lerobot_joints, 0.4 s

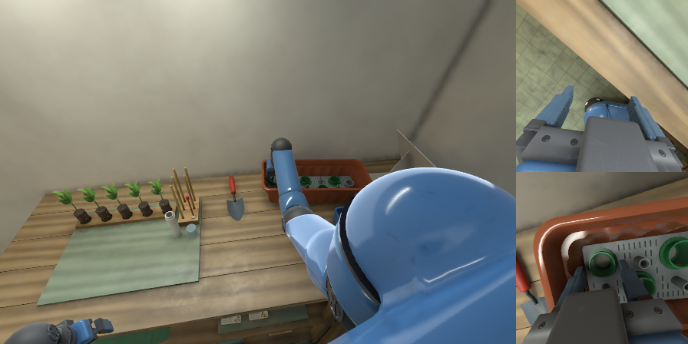R joints 34 40 60 0 -84 2, 614 -571 75, 22 -16 -96, -58 -81 0, 58. L joints 1 0 121 0 -106 -1, 466 219 77, 26 0 -97, 0 -100 0, 94. Torso joints 661. Base. Camera 96 -52 793, 57 -45 -68, -62 -78 0
{"right_j1.pos": 33.5, "right_j2.pos": 39.9, "right_j3.pos": 60.2, "right_j4.pos": -0.5, "right_j5.pos": -84.4, "right_j6.pos": 2.1, "right_grip.pos": 62, "left_j1.pos": 0.6, "left_j2.pos": -0.2, "left_j3.pos": 120.9, "left_j4.pos": 0.1, "left_j5.pos": -105.7, "left_j6.pos": -0.6, "left_grip.pos": 100, "t1.pos": 661.4, "forward.pos": 0.0, "left.pos": 0.0, "turn_left.pos": 0.0}

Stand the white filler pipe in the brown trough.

{"right_j1.pos": 31.8, "right_j2.pos": 36.4, "right_j3.pos": 80.4, "right_j4.pos": 0.2, "right_j5.pos": -101.2, "right_j6.pos": -0.5, "right_grip.pos": 62, "left_j1.pos": 0.6, "left_j2.pos": -0.1, "left_j3.pos": 120.9, "left_j4.pos": 0.1, "left_j5.pos": -105.7, "left_j6.pos": -0.7, "left_grip.pos": 100, "t1.pos": 661.3, "forward.pos": 0.0, "left.pos": -0.1, "turn_left.pos": 0.0}
